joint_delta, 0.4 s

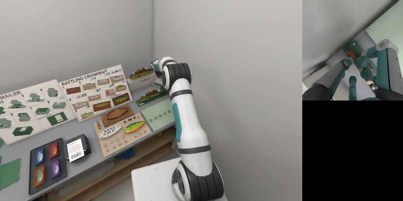R joints 5 58 65 -24 52 -91, 763 -138 68, 9 -33 -94, -16 93 -34, 20, tips 0 0 146, 25 -9 109, 16 22 109, -15 22 108, -26 -8 108. Torso joints 699. Base. Camera 19 167 814, 63 -16 -76, -25 -97 0

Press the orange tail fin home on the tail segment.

R501512497497491504499t500500500i500500500m500500500r500500500l500500500 B500500500
